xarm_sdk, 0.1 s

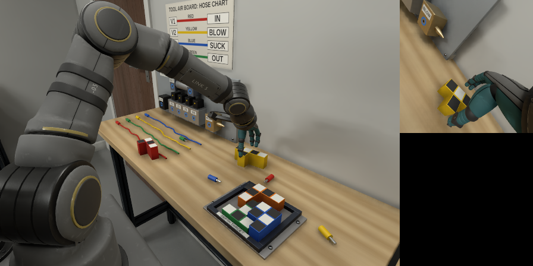R 576 102 56, 0 0 -100, 98 22 0, 71, tips 12 -2 104, 17 81 106, 3 82 106. Base. Camera 67 -313 407, 56 72 -42, 78 -62 -3
arm.set_servo_cartesian([575.9, 101.8, 55.8, -180.0, 0.1, 102.5])
arm.set_gripper_position(749)
arm.move_thumb(12.3, -2.5, 104.4)
arm.move_index(17.5, 80.7, 105.7)
arm.move_middle(3.5, 81.6, 105.5)
base.move(0.0, 0.0, 0.0)

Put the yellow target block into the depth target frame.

arm.set_servo_cartesian([575.4, 102.5, 42.4, -179.8, 0.0, 102.5])
arm.set_gripper_position(750)
arm.move_thumb(12.5, -3.2, 104.6)
arm.move_index(17.6, 81.2, 105.9)
base.move(0.1, 0.0, 0.0)
